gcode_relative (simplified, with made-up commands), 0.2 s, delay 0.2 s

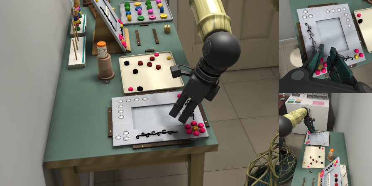R 490 236 879, 41 -10 -91, -24 -97 0, 20. Camera 409 1018 1510, 20 -79 -58, -98 -20 -6

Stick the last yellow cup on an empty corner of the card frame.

G91 G1 X12.8 Y-45.1 Z5.5 A0.1 B-0.1 C3.1 S23.3
